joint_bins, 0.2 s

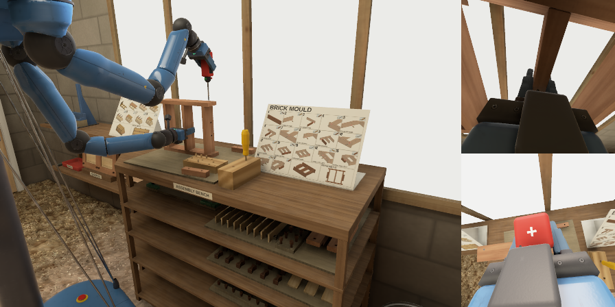R joints -19 60 84 -3 -97 4, 755 7 430, 69 18 -70, 24 -97 -2, 46. L joints -18 14 76 -90 -33 -90, 713 132 125, 97 25 0, -25 97 0, 22. Torso joints 641. Base. Camera -122 -1107 455, 64 71 -30, 74 -67 -3

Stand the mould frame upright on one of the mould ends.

131 132 134 130 119 126 99 128 128 128 128 128 128 0 128 128 128 128
